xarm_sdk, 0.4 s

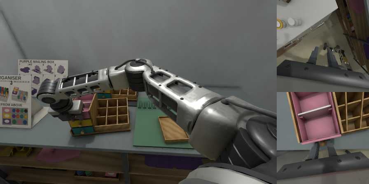R 583 -112 978, 30 -22 -93, -59 -81 0, 26. L 400 341 1158, 0 0 -100, 0 -100 0, 30. Base. Head -43 31. Camera 106 -61 1360, 63 -58 -52, -68 -73 0
right.set_servo_cartesian([583.5, -112.2, 978.3, -180.0, -22.2, -36.4])
right.set_gripper_position(198)
left.set_servo_cartesian([400.0, 341.0, 1158.2, 179.9, 0.0, -0.2])
left.set_gripper_position(232)
base.move(0.0, 0.0, 0.0)
head.move(-42.7, 31.5)

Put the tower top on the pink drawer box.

right.set_servo_cartesian([574.4, -105.3, 1004.8, -180.0, -22.2, -36.3])
base.move(-0.2, 0.0, 0.0)
head.move(-42.6, 31.5)
